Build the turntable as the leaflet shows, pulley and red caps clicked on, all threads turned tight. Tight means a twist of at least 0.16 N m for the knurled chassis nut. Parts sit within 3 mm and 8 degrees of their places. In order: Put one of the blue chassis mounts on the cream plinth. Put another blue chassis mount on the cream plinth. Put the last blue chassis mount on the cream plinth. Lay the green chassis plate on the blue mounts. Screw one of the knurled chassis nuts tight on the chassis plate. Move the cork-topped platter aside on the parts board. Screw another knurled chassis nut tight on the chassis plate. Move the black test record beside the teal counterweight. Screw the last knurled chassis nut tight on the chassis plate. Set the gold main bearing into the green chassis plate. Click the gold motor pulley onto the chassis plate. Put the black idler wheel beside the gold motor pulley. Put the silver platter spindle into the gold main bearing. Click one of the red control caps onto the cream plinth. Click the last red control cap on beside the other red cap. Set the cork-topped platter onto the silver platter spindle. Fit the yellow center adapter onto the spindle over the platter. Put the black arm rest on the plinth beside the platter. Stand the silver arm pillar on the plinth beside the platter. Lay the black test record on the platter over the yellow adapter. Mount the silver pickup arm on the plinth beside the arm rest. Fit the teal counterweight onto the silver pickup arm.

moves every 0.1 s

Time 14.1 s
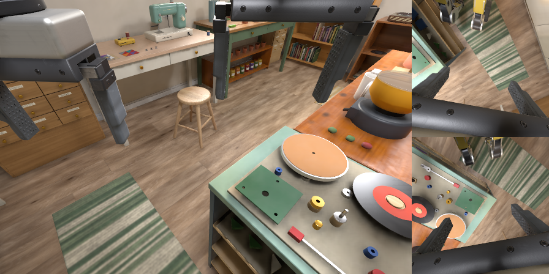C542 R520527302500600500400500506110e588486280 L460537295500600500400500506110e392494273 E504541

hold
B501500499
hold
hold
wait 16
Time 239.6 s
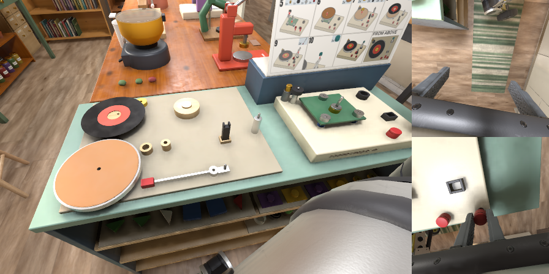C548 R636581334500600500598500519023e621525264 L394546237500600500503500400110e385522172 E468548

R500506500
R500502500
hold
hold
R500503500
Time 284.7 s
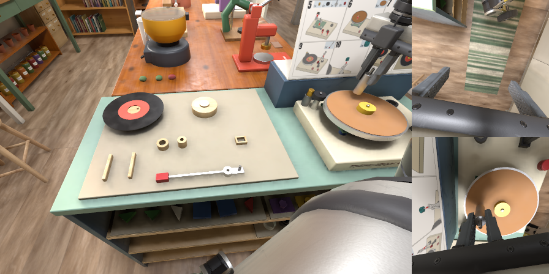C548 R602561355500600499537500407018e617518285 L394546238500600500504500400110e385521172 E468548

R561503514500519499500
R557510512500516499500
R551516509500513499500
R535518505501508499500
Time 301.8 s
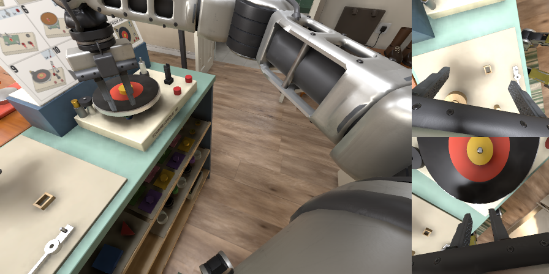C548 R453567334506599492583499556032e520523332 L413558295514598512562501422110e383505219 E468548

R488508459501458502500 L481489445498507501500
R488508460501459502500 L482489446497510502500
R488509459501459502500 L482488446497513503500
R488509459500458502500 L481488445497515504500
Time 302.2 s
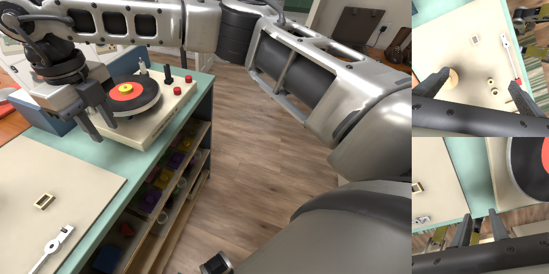C548 R447571316507600498533499594032e514525329 L405553271513599508551501414110e381509197 E468548

R488509459500458502500 L481488445497518506500
R488508459499459503500 L482488446497521506500
R488508458499459503500 L482489450497523507500
R488509458499458502500 L483490455497523507500
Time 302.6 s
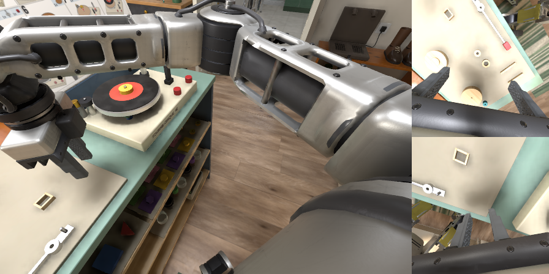C548 R442575298503600501470500595032e506527325 L397548248505600503523502403110e383517179 E468548

R487509457499458502500 L488492466497517505500
R488508456498459502500 L493495479498511503500
R488507456498461501500 L496498490499506502500
R489507460499465501500
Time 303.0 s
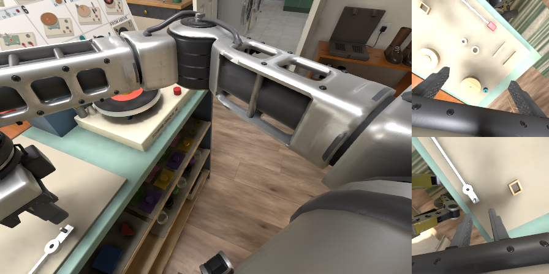C548 R437579278501600500420500560032e497529318 L393546237500600500504500400110e385521172 E468548

R492509472499476501500
R496509485499487501500
R499506495499495500500
hold
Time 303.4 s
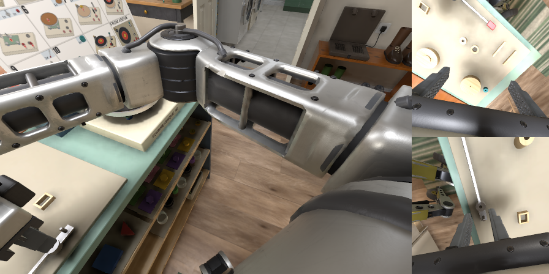C548 R435582270500600499408500538032e493531314 L393546237499600500504500400110e385521172 E468548

R500500500
hold
R500500500
R499505500
R498511499
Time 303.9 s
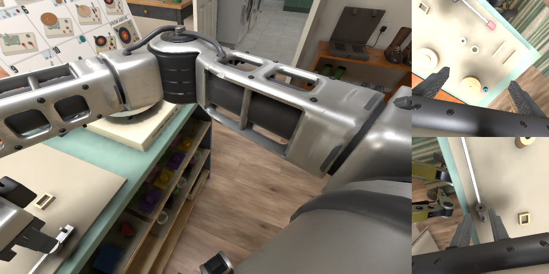C548 R434584270500600499408500538032e493531314 L393546237500600500504500400110e385521172 E468548

R498517499
R499521499
R500519499
R500513500
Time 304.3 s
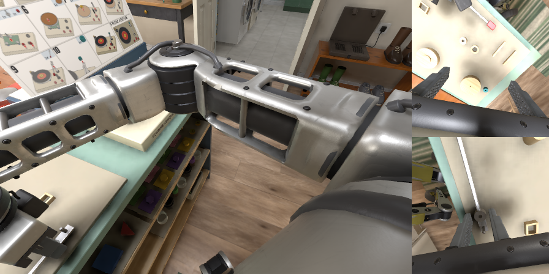C548 R434592270500600499408500538032e492535313 L393546237500600500504500400110e385521172 E468548

R500507500
R500502500
hold
R500500500500499500468
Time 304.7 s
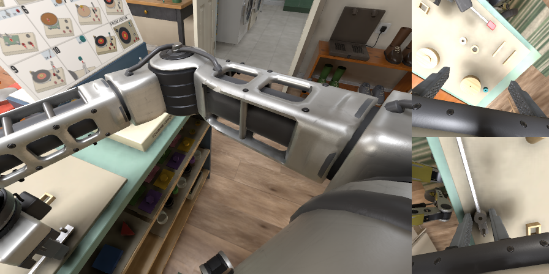C548 R434593270500600499408500538032e492536313 L393546237500600500504500400110e385521172 E468548

hold
hold
hold
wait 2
R500492500
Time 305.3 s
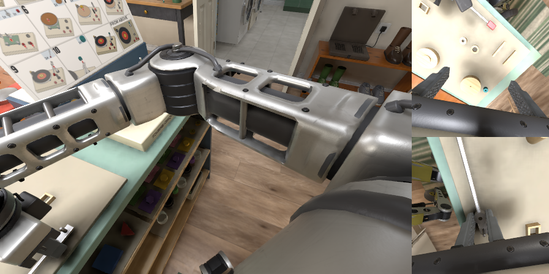C548 R434592270500600499407500538021e492536313 L393546237500600500504500400110e385521172 E468548

R500483500
R500468500
R500456500
R500451500
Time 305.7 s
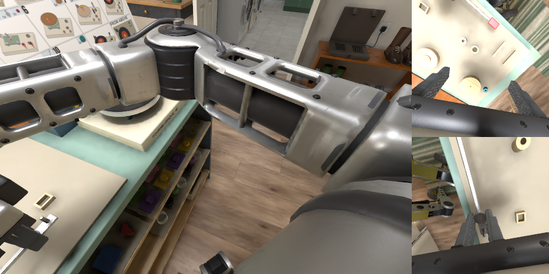C548 R434577270500600499407500537021e492529313 L393546237500600500504500400110e385521172 E468548

R500453500
R500464500
R501478500e502478499
R500490500
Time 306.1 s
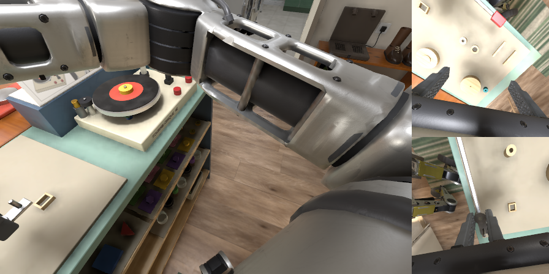C548 R434563270500600499407500537021e492519312 L393546237500600500504500400110e385521172 E468548

hold
hold
hold
B500500503
B500500512
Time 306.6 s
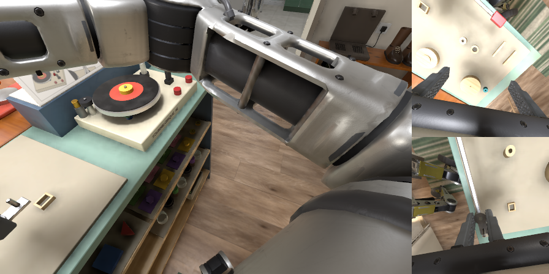C548 R434563270500600499407500538021e492518312 L393546237500600500504500400110e385521172 E468548

B500500524
L500500499 B500500536
R500500499 B500500547
L500500499 B500500556
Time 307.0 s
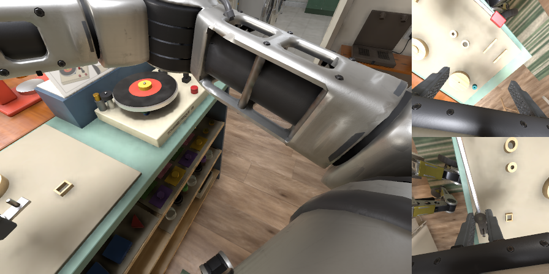C548 R434563270500600499407500538021e492518312 L393546237500600500504500400110e385521172 E468548

B500500564
L500500499 B500500570
B500500574
B500500575
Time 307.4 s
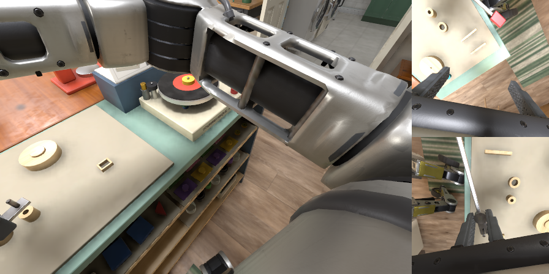C548 R434563270500600499407500538021e492518312 L393546237500600500504500400110e385521172 E468548

R500500500500500501500 B500500574
B500500571
B500500566
B500500559
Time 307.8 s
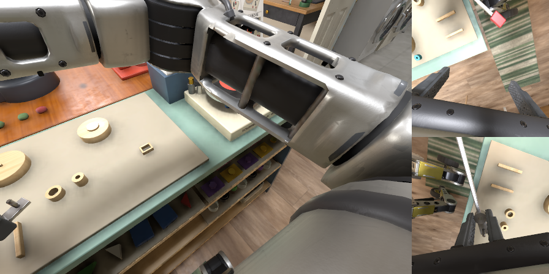C548 R434563270499600499407500537021e492518312 L393546237500600500504500400110e385521172 E468548

B500500550
B500500540
L500500501 B500500529
B500500517
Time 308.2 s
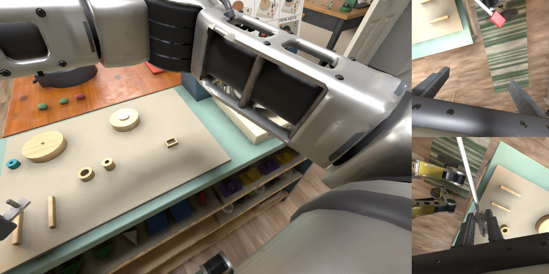C548 R434563270499600499407500538021e492518312 L393546237500600500504500400110e385521172 E468548

R500500501 L500500502
hold
hold
hold
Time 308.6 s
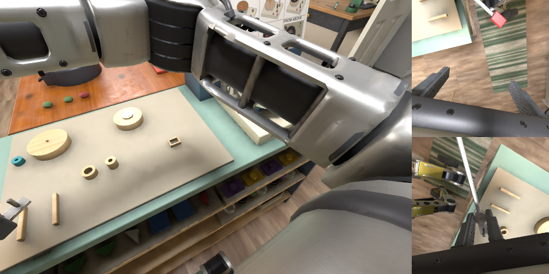C548 R434563270499600499407500538021e492518312 L393546237500600500504500400110e385521172 E468548

R505500505500506500500
R512500511500513500500
R521499520500523500500
R530499528500533500500
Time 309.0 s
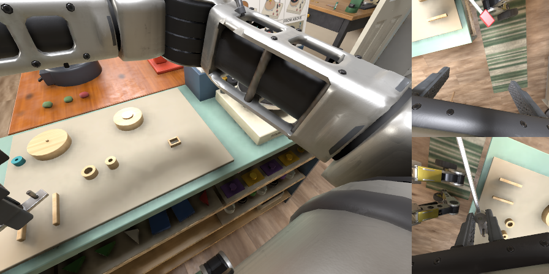C548 R439563275499600500417499555021e497518317 L393546237500600500504500400110e385521172 E468548

R536499534500540500500
R538500536499543499500
R538500536499543499500
R538499536500543499500
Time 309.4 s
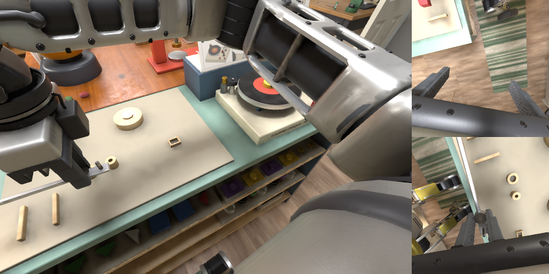C548 R455563290499600500466500594021e516517330 L393546237500600500504500400110e385521172 E468548

R539499536500543499500
R539499536500543500500
R538499537500544500500
R538499536500544499500
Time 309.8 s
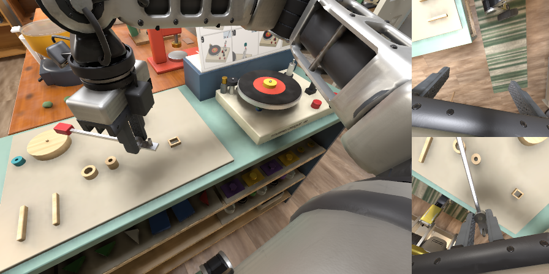C548 R472563306498600500531500595021e538517336 L393546237500600500504500400110e385521172 E468548

R538500536500543499500
R539500536501543499500
R539499537500543499500
R538499536500543500500
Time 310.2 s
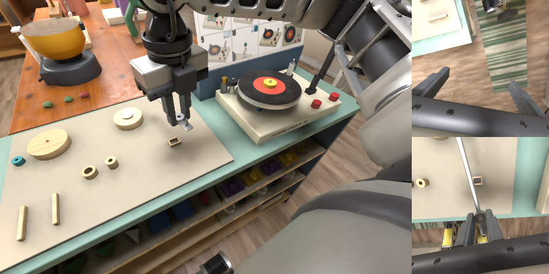C548 R490562322500600500583500555021e560519335 L393546237500600500504500400110e385521172 E468548

R538499536500543500500
R538499536501543499500
R538500536500543499500e534501487
R538500536500543500500e531500486
